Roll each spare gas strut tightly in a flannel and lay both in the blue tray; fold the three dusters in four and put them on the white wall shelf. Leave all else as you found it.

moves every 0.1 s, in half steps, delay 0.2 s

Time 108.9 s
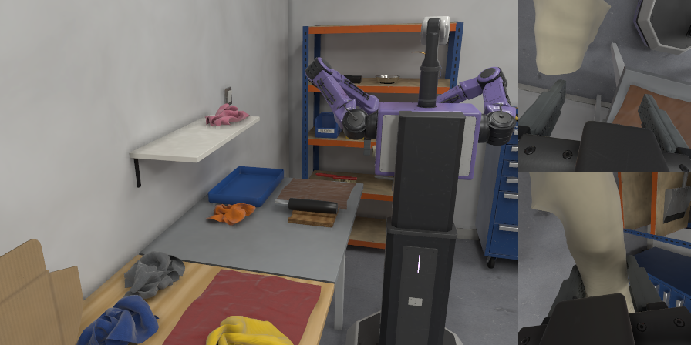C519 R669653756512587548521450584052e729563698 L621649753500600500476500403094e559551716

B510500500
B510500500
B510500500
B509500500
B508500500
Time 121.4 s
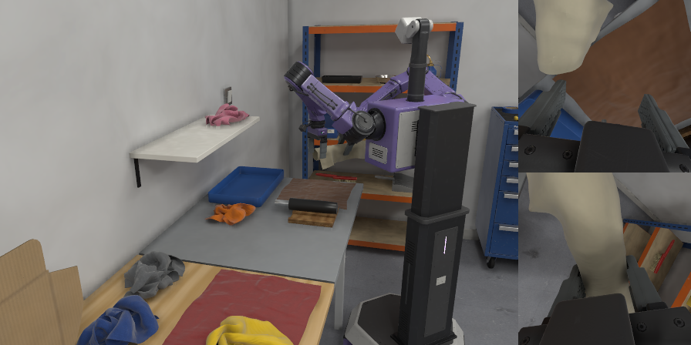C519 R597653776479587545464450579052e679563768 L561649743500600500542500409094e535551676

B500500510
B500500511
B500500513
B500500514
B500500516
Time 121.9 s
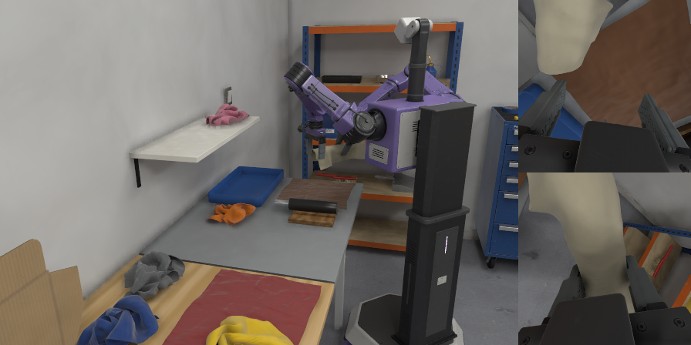C519 R593653774477587545462450578052e676563769 L559649740500600500545500411094e535551673

B500500516
B500500517
B500500517
B500500518
B500500518
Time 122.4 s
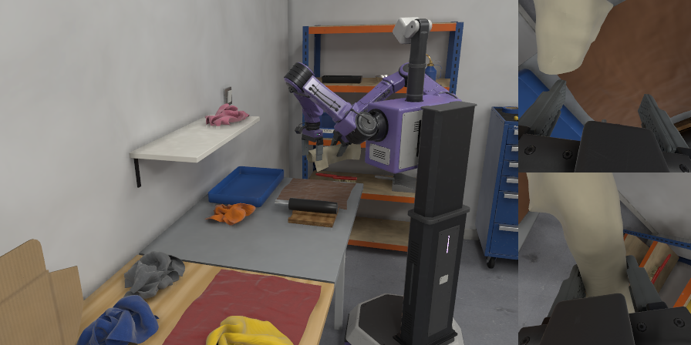C519 R587653770475587543457450575052e670563770 L554649735500600500550500413094e535551666

B500500517
B500500516
B500500515
B500500514
B500500513
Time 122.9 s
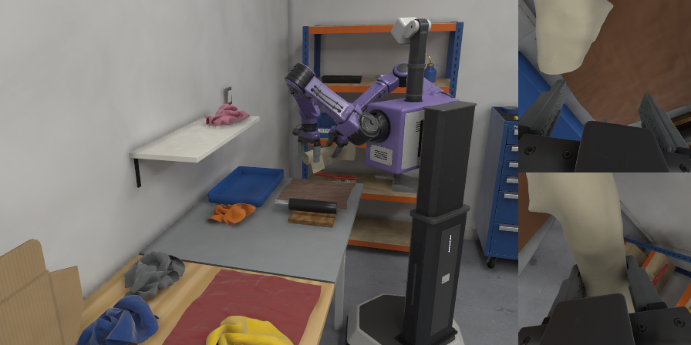C519 R580653766472587542453450573052e663563771 L550649728500600500555500417094e535551658

B500500512
B500500510
B500500507
B500500505
B500500503
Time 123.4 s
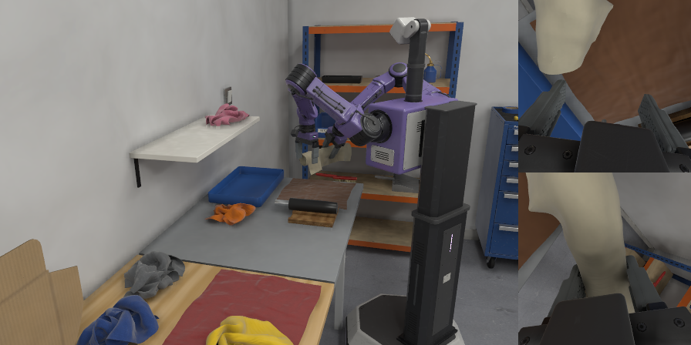C519 R576653762470587540450450570052e659563771 L548649724500600500559500419094e536551653

hold
B500500502
B500500503
B500500505
B500500507
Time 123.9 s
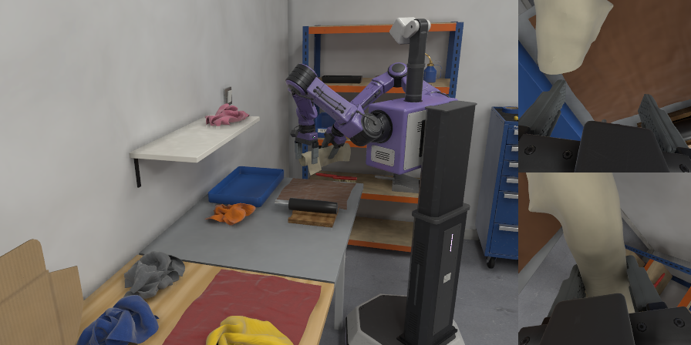C519 R575653762470587540449450570052e657563772 L547649723500600500560500420094e536551652

B500500510
B500500512
B500500513
B500500514
B500500515
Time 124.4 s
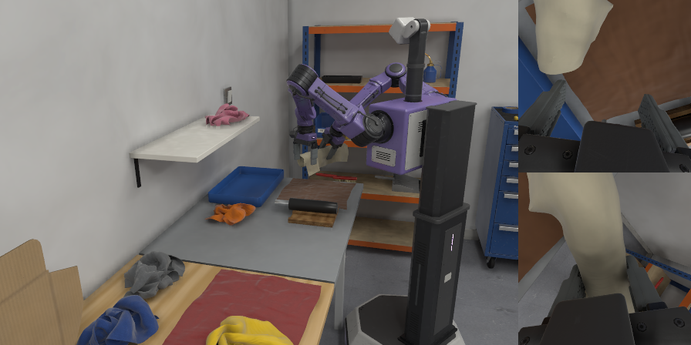C519 R572653759469587539447450568052e654563772 L545649719500600500562500422094e536551648

B500500516
B500500517
B500500518
B500500518
B500500518
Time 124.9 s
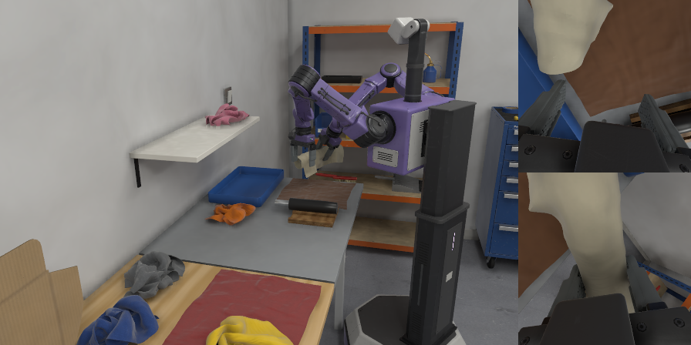C519 R567653754466587537443450565052e648563772 L542649713500600500567500426094e538551642

B500500517
B500500516
B500500515
B500500515
B500500513
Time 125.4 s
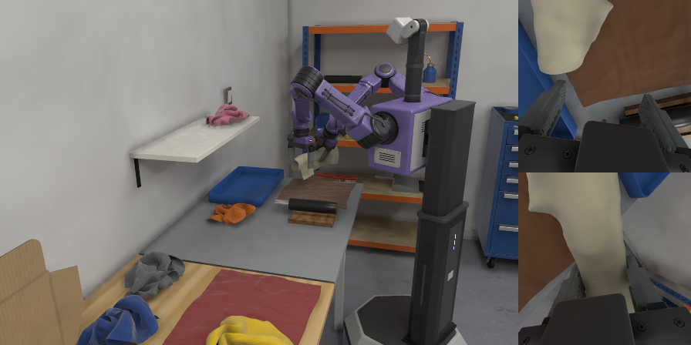C519 R561653749464587535439450561052e641563771 L540649706500600500572500430094e539551634

B500500511
B500500510
B500500508
B500500506
B500500504
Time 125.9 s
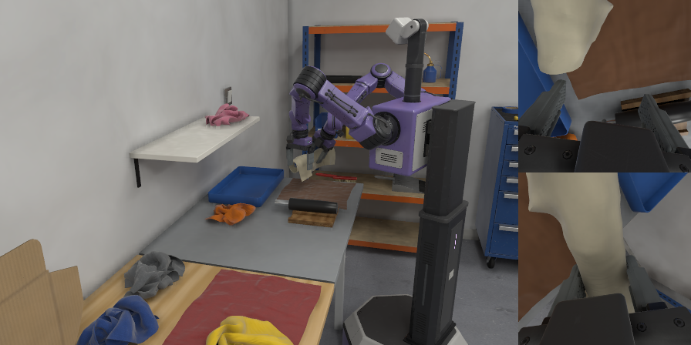C519 R558653745463587533436450558052e637563770 L538649701500600500575500433094e541551629

hold
hold
B500500502
B500500505
B500500507
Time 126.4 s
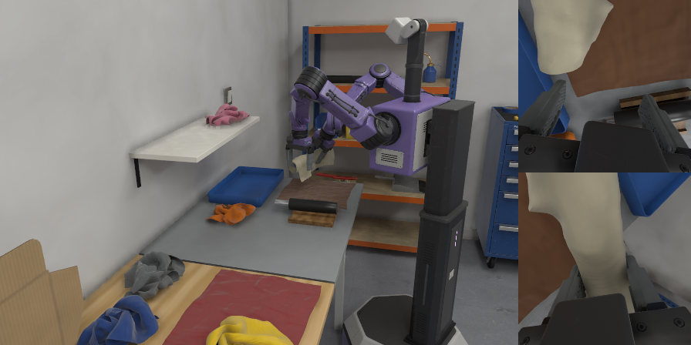C519 R557653744462587533435450558052e635563770 L538649699500600500575500434094e542551627

B500500509
B500500511
B500500513
B500500514
B500500515
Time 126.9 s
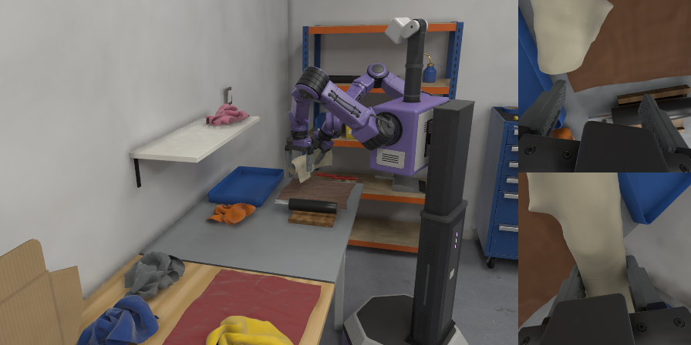C519 R555653740461587532434450556052e632563770 L537649696500600500577500437094e543551625

B500500516
B500500516
B500500517
B500500517
B500500518
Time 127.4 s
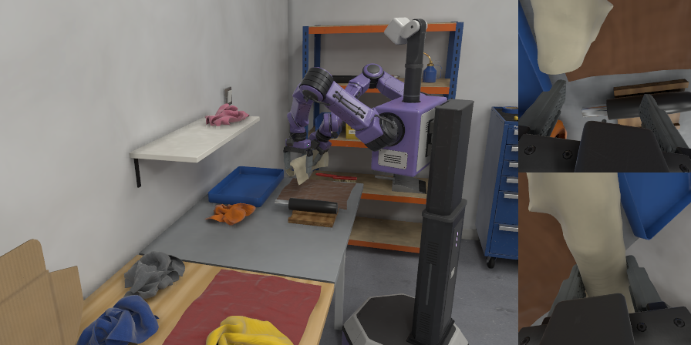C519 R550653735459587529431450552052e627563769 L535649689500600500581500441094e545551618

B500500517
B500500517
B500500516
B500500516
B500500514
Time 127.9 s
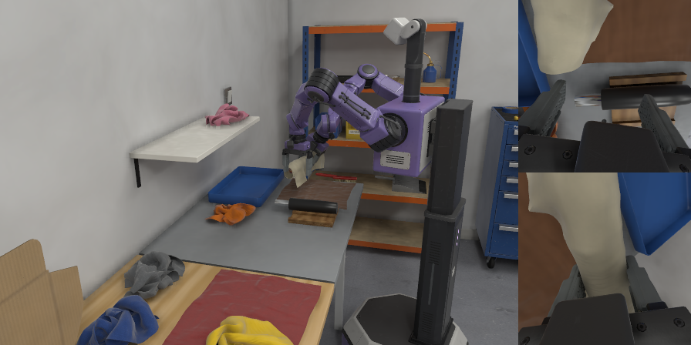C519 R546653728458587527427450547052e620563767 L534649682500600500584500446094e548551612

B500500512
B500500511
B500500510
B500500508
B500500505
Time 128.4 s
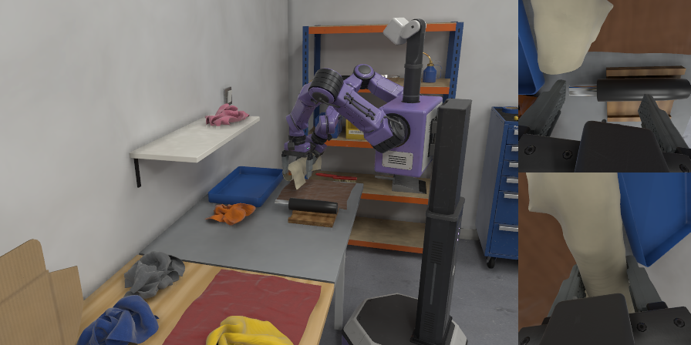C519 R543653723456587525425450544052e615563765 L533649676500600500587500451094e551551607

hold
B500500501
B500500502
B500500504
B500500507
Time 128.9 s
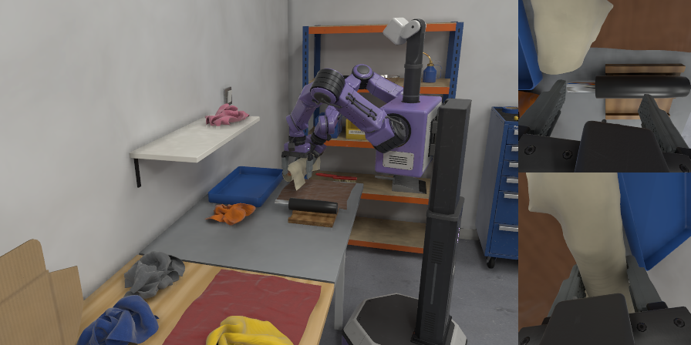C519 R543653721456587524425450543052e613563764 L533649674500600500588500452094e552551605

B500500510
B500500512
B500500514
B500500515
B500500516
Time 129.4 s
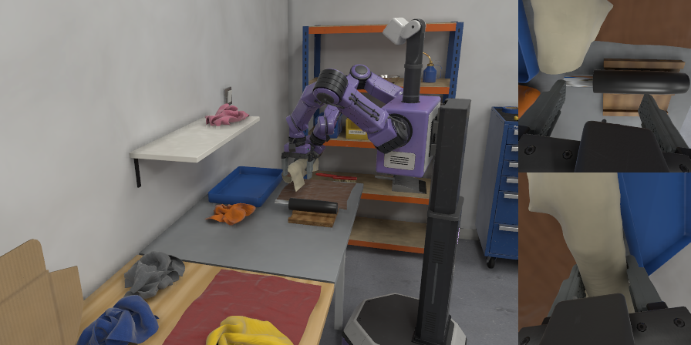C519 R541653718455587523423450540052e611563763 L533649670500600500589500455094e554551602

B500500517
B500500517
B500500517
B500500516
B500500515
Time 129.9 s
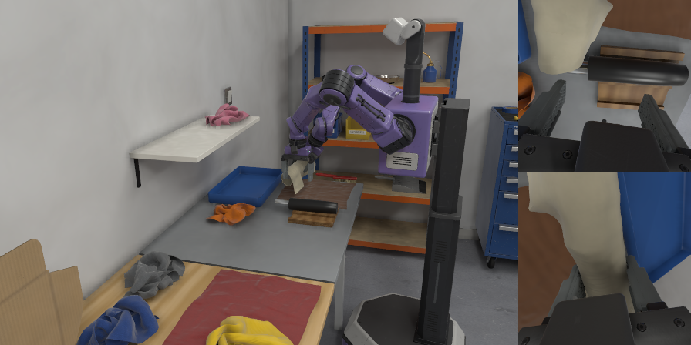C519 R538653711454587520421450535052e605563760 L533649663500600500592500460094e558551596

B500500513
B500500511
B500500509
B500500506
B500500503
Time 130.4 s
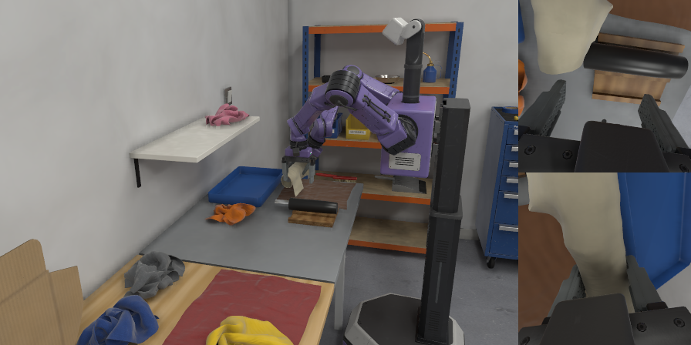C519 R536653705453587518419450531052e600563758 L533649657500600500594500465094e562551591

hold
hold
hold
B501500501
B503500503
B505500506
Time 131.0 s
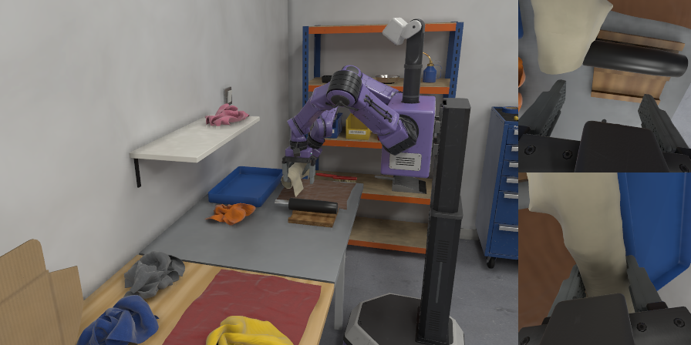C519 R536653704453587517419450531052e599563757 L533649656500600500594500466094e563551590

B507500508
B509500509
B510500510
B510500511
B509500511
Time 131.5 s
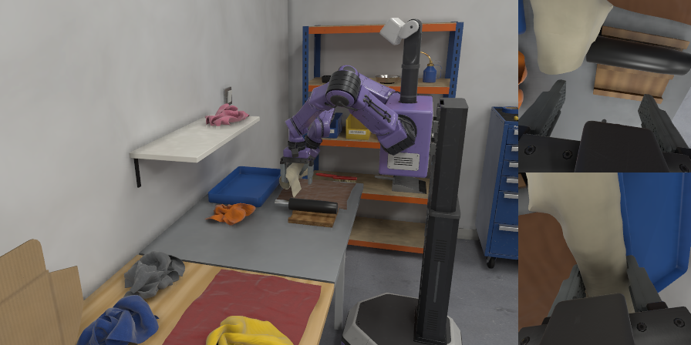C519 R532653703452586516419450529052e594563757 L531649655500600500595500467094e562551589

B508500510
B508500508
B506500506
B504500504
hold
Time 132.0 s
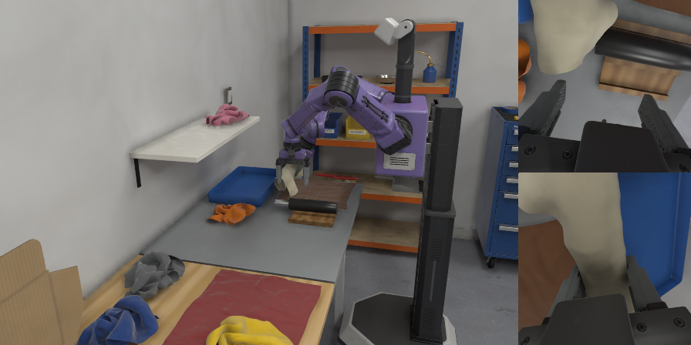C519 R526653700452587514417450526052e586563756 L527649652500600500596500471094e560551588

hold
hold
hold
hold
hold
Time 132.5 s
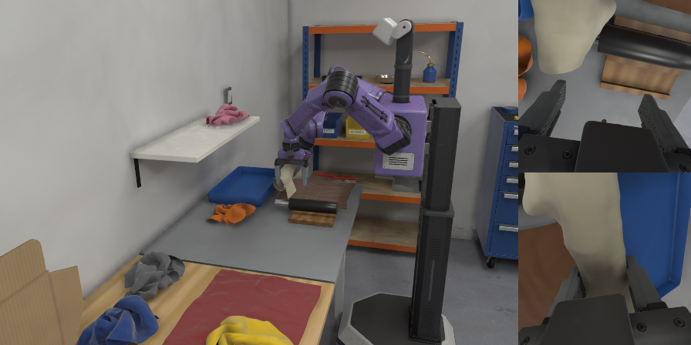C519 R525653699452586514417450525052e585563756 L526649651500600500596500472094e560551587

hold
hold
R492494523501500504500
R483494547502500508500
R473492569503502510500
R471492576503502510500e518506547
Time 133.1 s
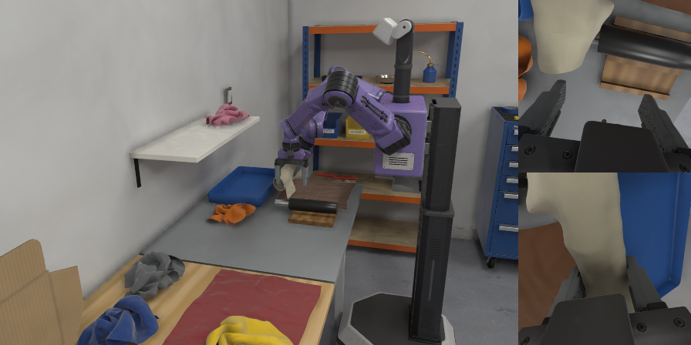C519 R525653700452586514417450525052e585563757 L526649651500600500596500472094e560551587

R468492573503502510500
R462494568503502511500
R448494564504502513500
R436494559505500515500
R426496554507500515500e496526514
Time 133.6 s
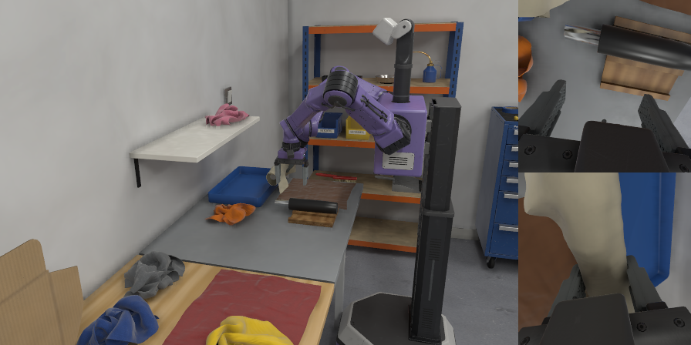C519 R518653715446583516421444525052e588565766 L526649651500600500596500472094e560551588

R419498550505500517500
R416500546505500517500
R417500542505500517500
R419504537504500513500
R421508530503500511500e480538489
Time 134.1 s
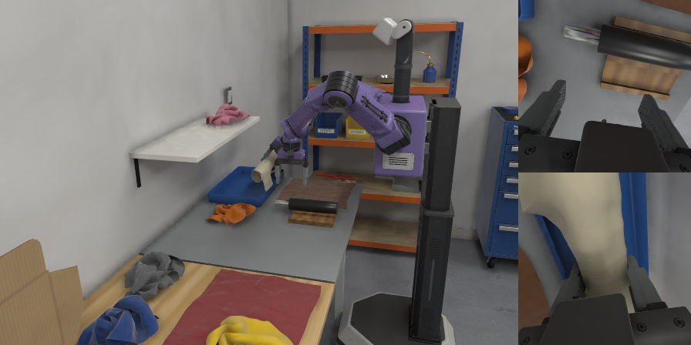C519 R502653726438576519427435524052e587570768 L526649651500600500596500472094e560551587

R425512527503500510500
R425514523503498510500
R427516522503500510500
R429518520503500510500
R431522519503500510500
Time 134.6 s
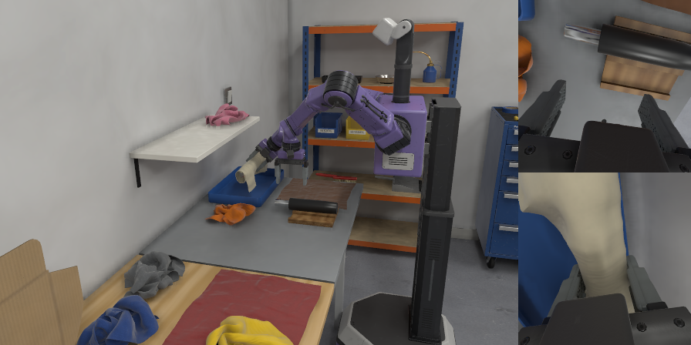C519 R485657733433571521432430522052e583578765 L526649651500600500596500472094e560551587

R432524518
R432526518e478560463
R436526517501500504500
R457518511
R478506504
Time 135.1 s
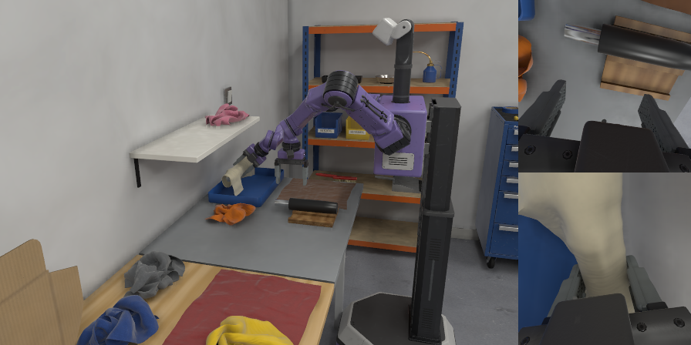C519 R470663738430568522435426521052e577588757 L526649651500600500596500472094e560551588

hold
hold
hold
hold
R502492499501498502500
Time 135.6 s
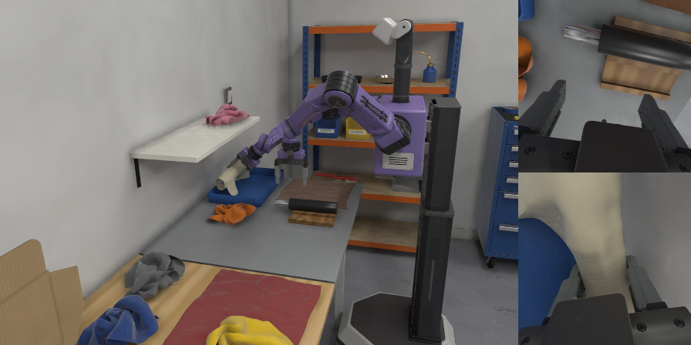C519 R464666740429567522436426521052e575595753 L526649651500600500596500472094e560551588

hold
R504492499
hold
hold
R502494499
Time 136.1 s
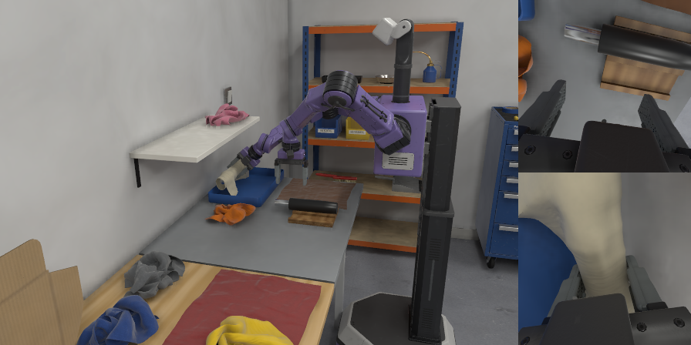C519 R464666740429567522436426520052e576594754 L526649651500600500596500472094e560551588

hold
hold
hold
R513500496500500500500
R526506490499500498500
R536510489499500496500
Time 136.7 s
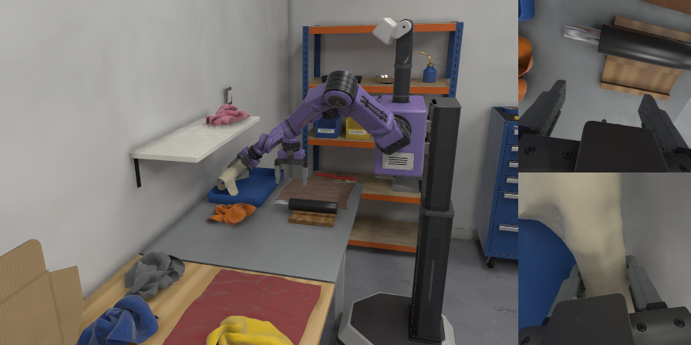C519 R464666740429567522436426520052e576594754 L526649651500600500596500472094e560551588

R538508488498500494500
R538506488498500492500
R538506488498500492500
R540508488498500492500e508490520
R542510487498500492500
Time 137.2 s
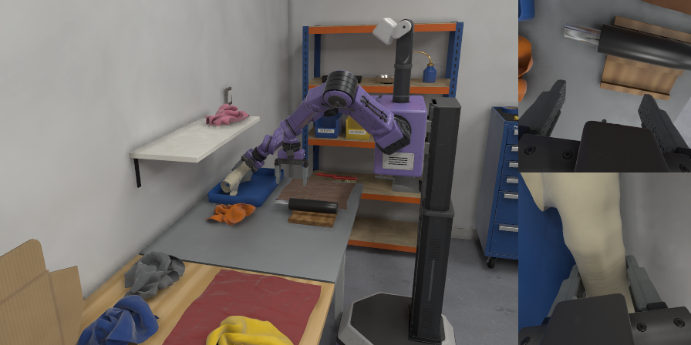C519 R470668738432570521433428521052e577592756 L526649651500600500596500472094e560551588

R542510487498500492500
R540508488498500494500
R529504491499500496500
hold
hold
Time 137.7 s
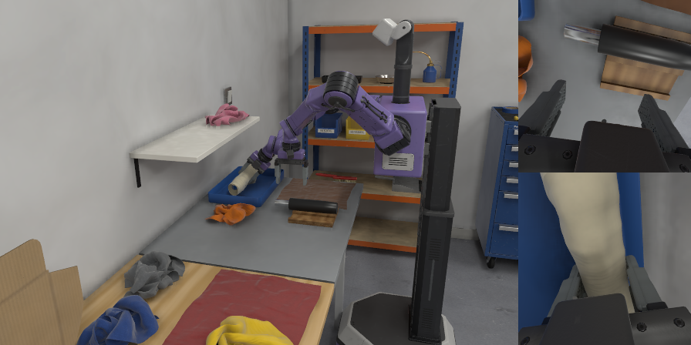C519 R478672735436574519429433523052e578590760 L526649651500600500596500472094e560551587

hold
hold
hold
R503492497
hold
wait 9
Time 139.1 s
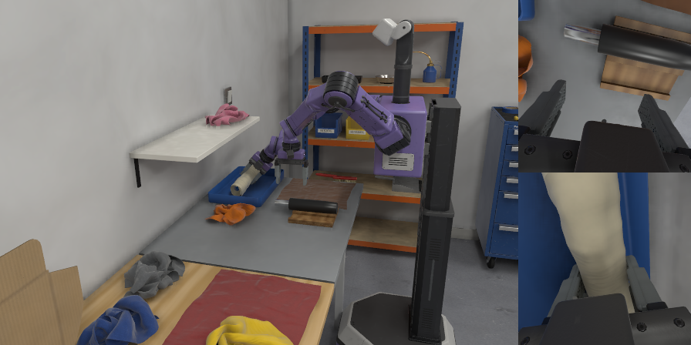C519 R480672735437575519428434523052e578589760 L526649651500600500596500472094e560551587

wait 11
R519500494499500496500
R533506490498500492500
R540510488497500490500
R534510490497500489500
R531512491498500486500
R526510490498500486500
R519506492
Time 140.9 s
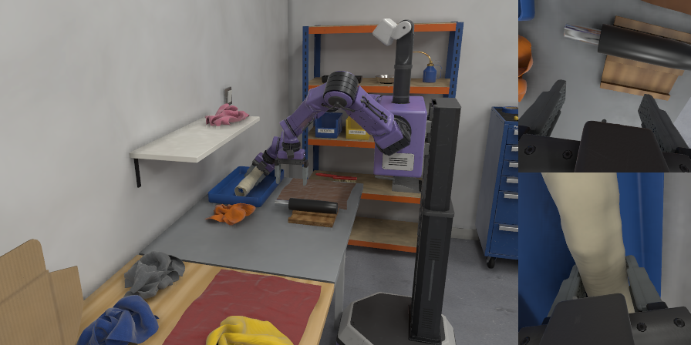C519 R485674733441579517425438524052e579588761 L526649651500600500596500472094e560551587

Re502504506
R506496498
hold
hold
hold
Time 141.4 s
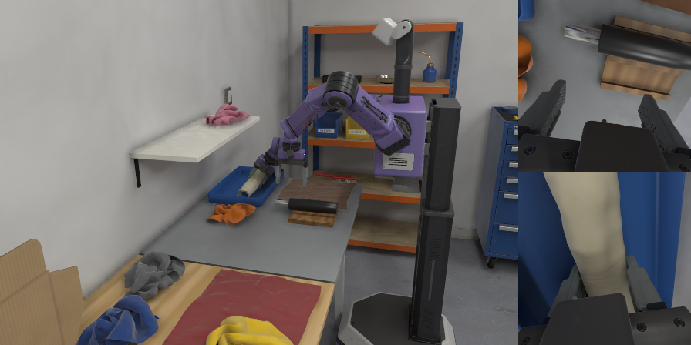C519 R488677732446583517421444525052e579589762 L526649651500600500596500472094e560551587

R487494504500500500500
R471494509
R458492513499500498500
R454494514
R452492515
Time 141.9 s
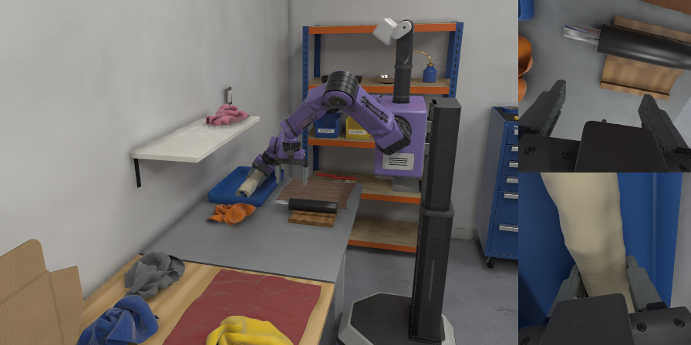C519 R485677733447583516421444525052e579590761 L526649651500600500596500472094e560551587

R452494515
R454492514
R456494513
R458492513
R457492511
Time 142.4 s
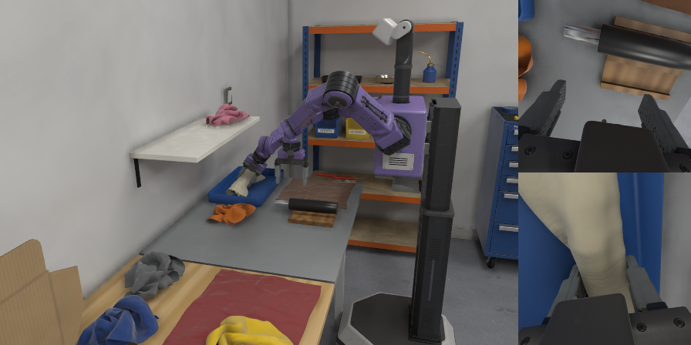C519 R475677736448584516420445525052e576596755 L526649651500600500596500472094e560551587

R457492511
R462492512
R474494510
hold
hold
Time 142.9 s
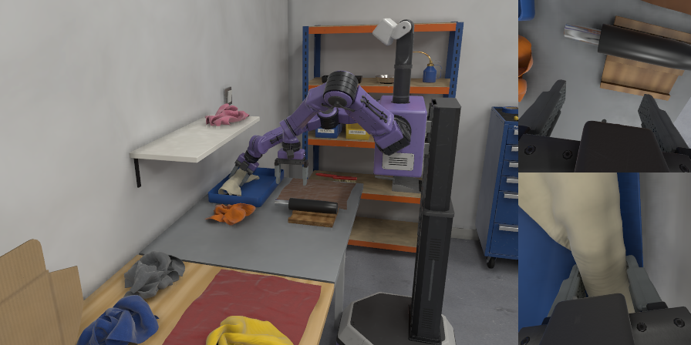C519 R466676739448584516420445525052e574605746 L526649651500600500596500472094e560551587

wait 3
R502494499500500500500
R509492495
R524492491
R542492487e508458560 Le499500498
R552494486
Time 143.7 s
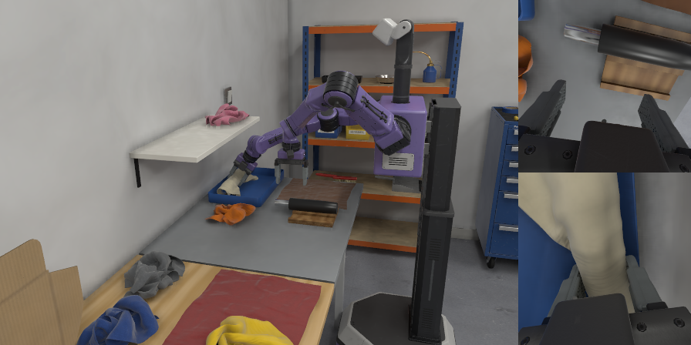C519 R465677739448584516420445525052e574607743 L526649651500600500596500472094e560551587

R556494485
R556494483
R557494483499500498500
R559494482499500496500
R561496481498502494500
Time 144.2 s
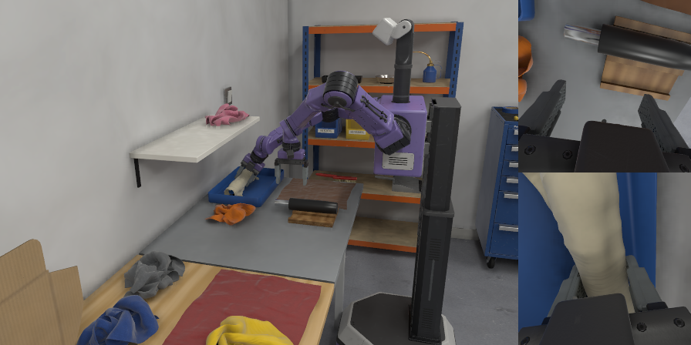C519 R475677736447584516420445525052e576597755 L526649651500600500596500472094e560551587

R563496481498500492500
R557496483497500489500e511476524
R550496485495500483500e508490519
R540496488494500479500
R536496489492500475500
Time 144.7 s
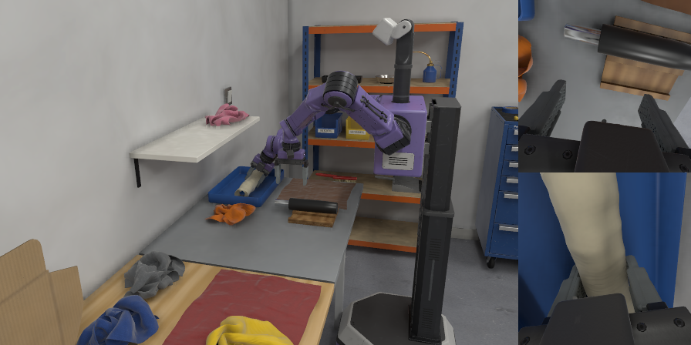C519 R487677733451586515418449526052e578590761 L526649651500600500596500472094e560551587

R533496490492500475500
R528496489493500477500
R523496493494500479500
R520496492494500481500
R517496495495500485500
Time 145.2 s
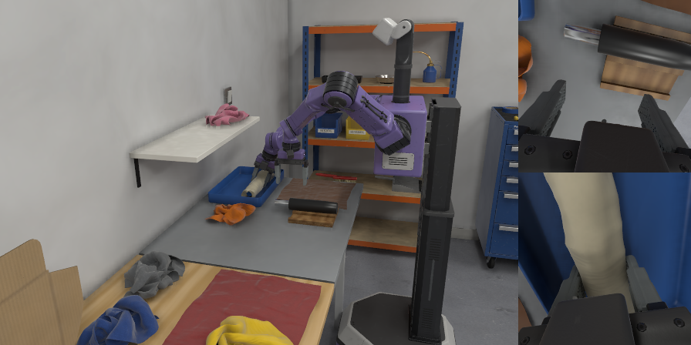C519 R494677730467594510411465528052e579590762 L526649651500600500596500472094e560551587

R513496496497500490500
hold
hold
hold
hold
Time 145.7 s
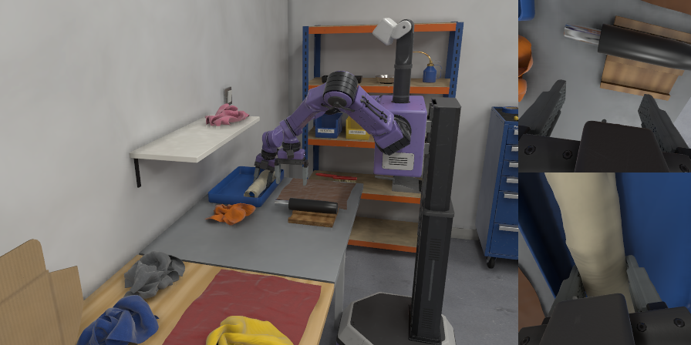C519 R497677730476597507408475529052e579591762 L526649651500600500596500472094e560551587

R502498499499500498510
R502494499499500498509
R502486499
R502478499
R502472499
R504464499500500500503
